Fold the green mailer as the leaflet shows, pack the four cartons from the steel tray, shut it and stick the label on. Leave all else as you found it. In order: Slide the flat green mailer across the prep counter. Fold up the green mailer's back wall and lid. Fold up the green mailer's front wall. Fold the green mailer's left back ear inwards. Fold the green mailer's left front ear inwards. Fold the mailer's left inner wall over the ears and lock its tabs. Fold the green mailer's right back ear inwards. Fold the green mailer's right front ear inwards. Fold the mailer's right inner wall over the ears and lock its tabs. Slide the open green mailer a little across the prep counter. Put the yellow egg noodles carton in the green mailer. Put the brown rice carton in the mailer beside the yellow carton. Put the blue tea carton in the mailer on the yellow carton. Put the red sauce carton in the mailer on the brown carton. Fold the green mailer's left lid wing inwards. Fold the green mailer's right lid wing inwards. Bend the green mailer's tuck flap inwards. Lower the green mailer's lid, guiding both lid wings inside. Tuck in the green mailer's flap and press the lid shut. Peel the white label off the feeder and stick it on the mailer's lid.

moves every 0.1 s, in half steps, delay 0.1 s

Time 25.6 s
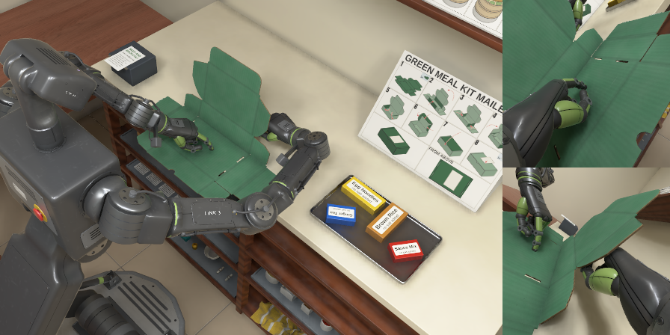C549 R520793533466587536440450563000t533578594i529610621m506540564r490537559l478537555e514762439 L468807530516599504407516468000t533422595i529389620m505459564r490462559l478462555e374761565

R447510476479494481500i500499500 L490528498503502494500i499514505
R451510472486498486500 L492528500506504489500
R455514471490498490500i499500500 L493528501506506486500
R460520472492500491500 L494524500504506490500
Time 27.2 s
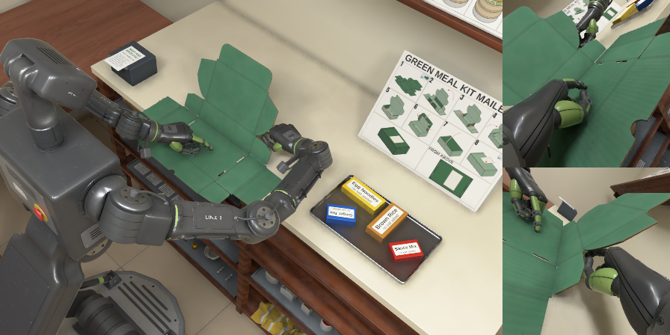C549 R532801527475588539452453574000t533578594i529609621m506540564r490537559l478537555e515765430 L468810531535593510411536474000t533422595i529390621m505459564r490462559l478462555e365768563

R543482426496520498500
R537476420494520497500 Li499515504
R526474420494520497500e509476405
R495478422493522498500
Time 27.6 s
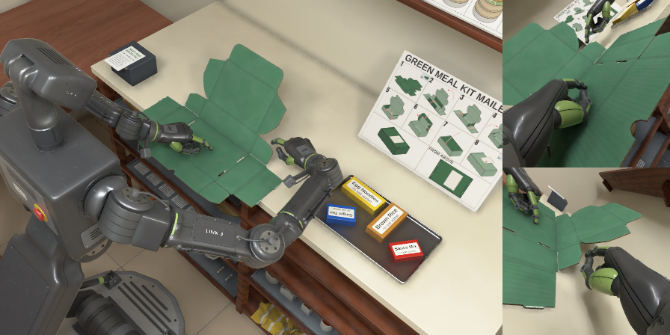C549 R542797511483590540463456582000t533578594i529609621m506540564r490537559l478537555e518762411 L468810531535593510411536474000t533422595i529390621m505459564r490462559l478462555e365768563

R461484427494524500500
R437486430496524498500 Li499515504
R427486432496524498500
R422488433494524500500
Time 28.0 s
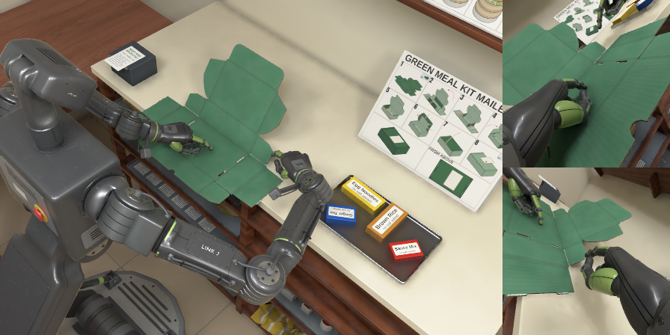C549 R536794497490592539477460589000t533578594i529609621m506540564r490537559l478537555e515757391 L468810531535593510411536474000t533422595i529390621m505459564r490462559l478462555e365768563

R427490437496522501500
R453492462499512501500i499500500
R480496488
hold
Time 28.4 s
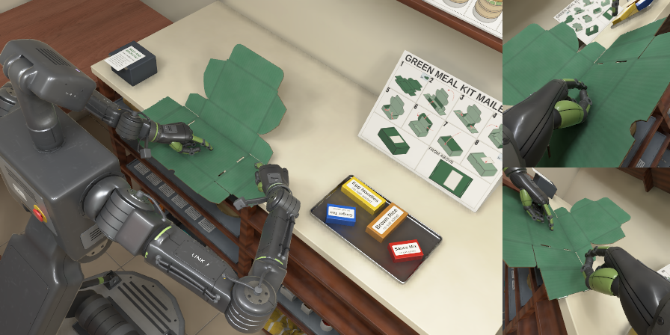C549 R522792484497593538490462592000t533578594i529609621m506540564r490537559l478537555e510745373 L468810531535593510411536474000t533422595i529390621m505459564r490462559l478462555e365768563

hold
hold
hold
Rt500498502
Rt498484516i496500501m500500502
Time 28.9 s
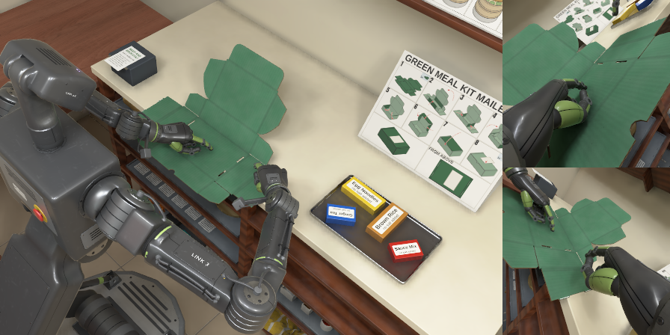C549 R522792484496593537490462592000t533578594i528609621m506540564r490537559l478537555e510745373 L468810531535593510411536474000t533422595i529390621m505459564r490462559l478462555e365768563

Rt493453531i491498502m500501505r500501501l501501500
Rt486426528i489496502m501502507r500501503l501501502
Rt486434514m501501506r500502506
Rt488453499i495497501m500502505l501500502 Li500516504
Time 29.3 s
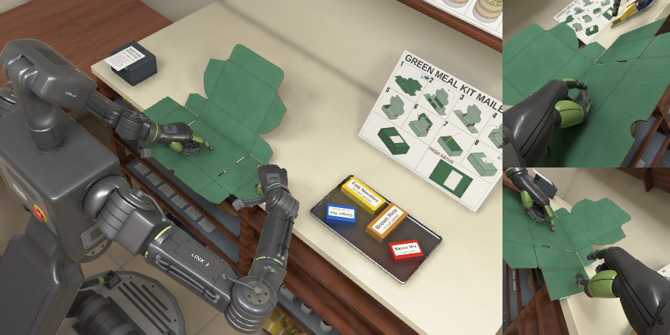C549 R522792484496593537490462592038t524522628i518607623m506542570r490538561l479538556e510745373 L468810531535593510411536474000t533422595i529390621m505459564r490462559l478462555e365768563

Rt494477495i498499500m500502504
Rl500500501
Rm500501501r500501501
Rl500501501
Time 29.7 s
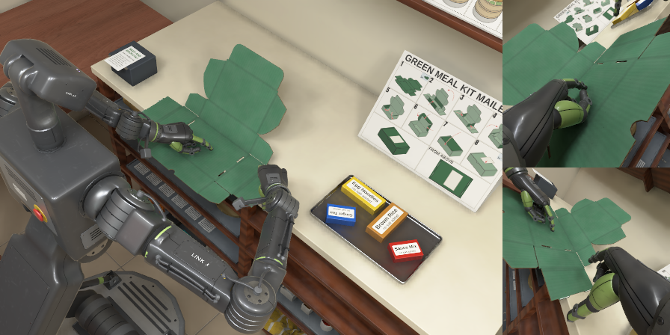C549 R522792484496593537490462592070t515489624i515605624m506543574r490539565l479538558e510745373 L468810531535593510411536474000t533422595i529390621m505459564r490462559l478462555e365768563

hold
Rr500500501l500501501
Rt500504501i500496501 Li499515505
Rt500515501i499482498 L496506498
Rt500516498i500482496 L497496500e513482507
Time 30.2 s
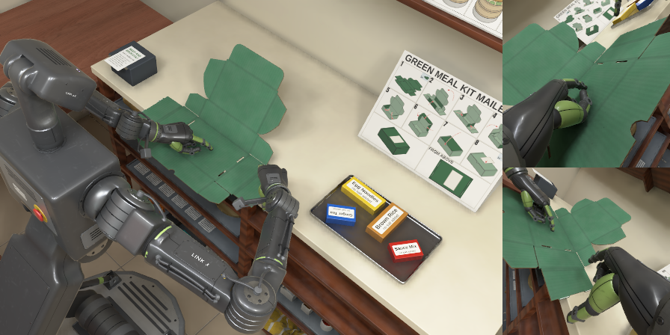C549 R522792484496593537490462592062t515493624i515598625m506544574r490540566l478539559e510745373 L468810531534593510410536473000t533422595i529391622m505459564r490462559l478462555e366767563

R494498503500502500500t500513495i500485490 L499484501498502507500
R489498505501504499500t500511489i501490485 L499474501498506507500i499514503
R478498512503508500500t501511485i500496492 L497476506501512507500i498511502
R468498519504514499500t500505491i500497494 L498482510501516504500i499501500
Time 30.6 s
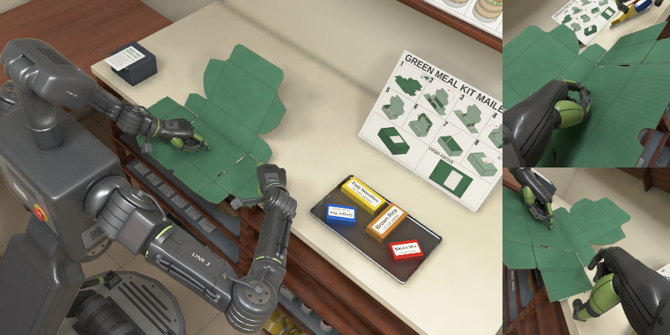C549 R520793486497592538493462592035t516512614i516580610m506544574r490540566l478539559e510745373 L468806532531595508408532478000t533422595i528406626m505459564r490462559l478462555e367762566

R463498525506516500500t500502497 L498490513500520506500i500490498
R460498524507514499500t499503502i501494497m500500499r500500499 L498492513500520506500i501488497
R458498526507514499500t500501499i500499500m500499500r499500500 L500492514500520506500i501491497
R458498526507516499500t500500498i500501499m500499500 L500492514498520504500i501492497
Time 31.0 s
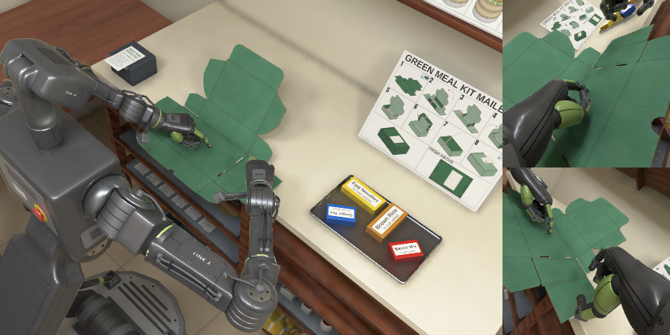C549 R514793491502591542502458591030t515515611i516576608m506544574r490540566l478539559e510746374 L468805534529596504405529489000t533422595i528396624m505459564r490462559l478462555e365757567

R461498526507516499500t501500497m500500501 L500492514500522503500
R453500531507520499500 L498492516500526506500
R441500540510524499500r501500500 L499490520500532508500
R441498540511526497500t500500499 L501490521498532507500
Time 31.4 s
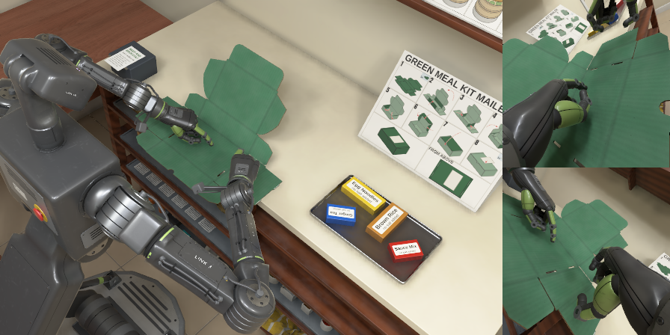C549 R504793497508588546514453587030t516516608i516578607m506543575r489540566l478539559e509756378 L469803537525597499403525507000t533422595i529390621m505459564r490462559l478462555e365748570

R450498534509526497500 L502490520500530506500
R450498528509524497500 L502492520500528506500
R449502521507522496500 L505494517501528504500e525466501
R450506514506522497500 L508498514503528506500e518506499
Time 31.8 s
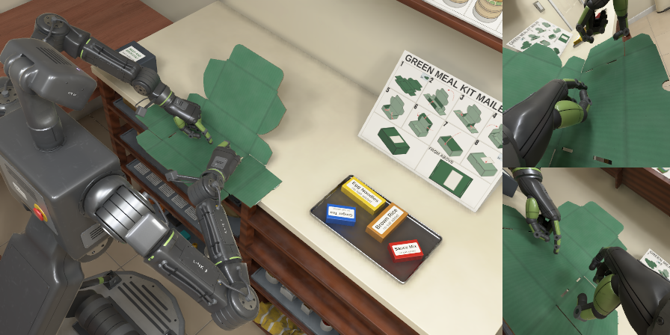C549 R492793505519585550530447579030t516516607i516579607m506544575r490540566l478539559e500783391 L470802542519598494407520531000t533422595i529390621m505459564r490462559l478462555e370732571

R447506511504524499500 L508502512503532506500e520532498
R442508508503526497500 L510502513503536506500e524542496
R439508508504526496500 L511502512501536504500e526534495
R440510507504524496500 L510504510501532504500e530528494
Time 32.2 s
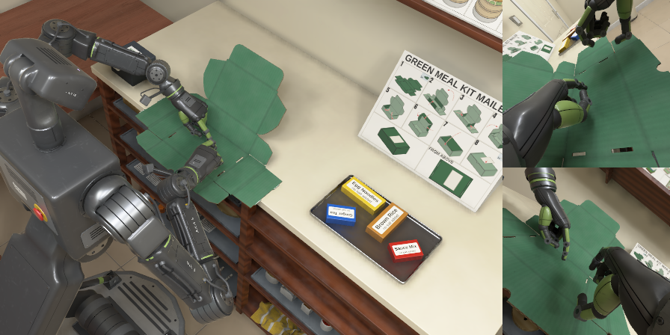C549 R482795507528583548542444572030t516516607i516579607m506544575r490540566l478539559e489797400 L472802545514599492415516551000t533422595i529390621m505459564r490462559l478462555e373737571

R445510503503522497500 L507510507503522503500
R448512497500520500500 L503520503501510501500
R445514494500520500500 L501524499
R446514493500518500500 L499526499
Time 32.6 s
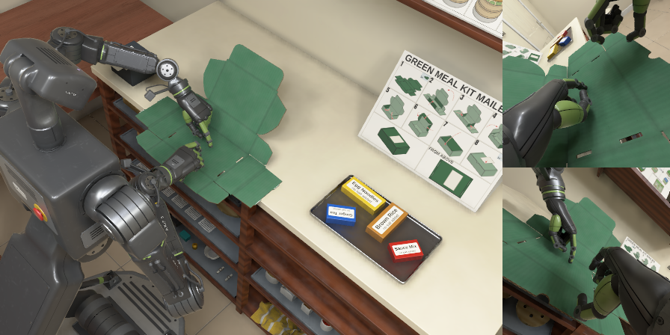C549 R469798507537582543554443562030t516516607i516579607m506544575r490540566l478539559e467809409 L473807546511599490423514562000t533422595i529390621m505459564r490462559l478462555e379743569

R462510495500512500500 L499520499
Li499502501
hold
Li499504502
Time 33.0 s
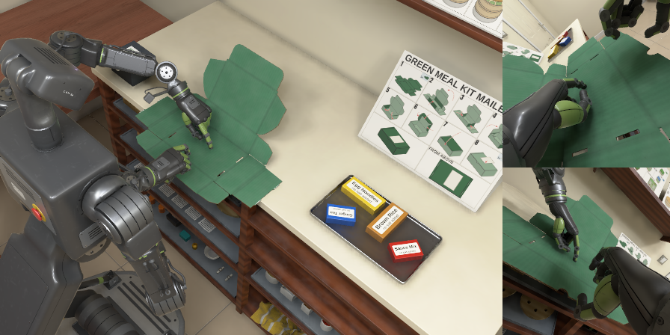C549 R463800507540582541557443559030t516516607i516579607m506544575r490540566l478539559e460811411 L473807547513599489423517562000t533422595i529387620m505459564r490462559l478462555e378745569

Li499505502
hold
R501500499 Li498505502
R503500497 Li498505502
Li498506503
